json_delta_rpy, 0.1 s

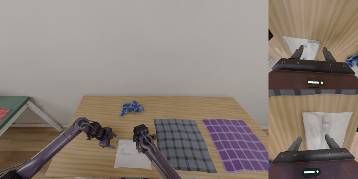R 367 -35 859, 0 0 -100, -100 0 0, 85. L 372 138 888, 0 -43 -90, 100 0 0, 69. Base. Head 0 45. Camera 136 2 1635, 70 0 -71, 0 -100 0

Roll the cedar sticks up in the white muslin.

{"right": {"position": {"x": -0.2, "y": -0.2, "z": -4.8}}}
